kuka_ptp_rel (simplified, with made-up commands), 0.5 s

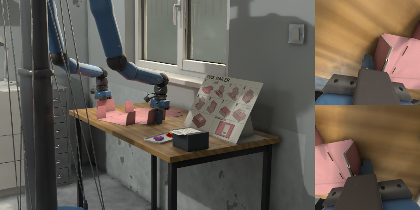R joints 2 10 64 5 -75 -5, 476 -210 773, 0 8 -100, 4 -100 -8, 0. L joints 3 7 69 5 -75 -1, 457 215 773, 0 -8 -100, 4 -100 8, 0. Torso joints 803. Base. Camera -1270 -1868 1312, 71 68 -18, 69 -72 0

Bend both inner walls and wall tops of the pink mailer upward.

R: PTP_REL {A1 -0.94, A2 -1.28, A3 4.30, A4 1.01, A5 -2.87, A6 0.93}
L: PTP_REL {A1 -1.06, A2 -0.91, A3 3.74, A4 0.79, A5 -2.69, A6 1.05}
L: GRIP(0.4)
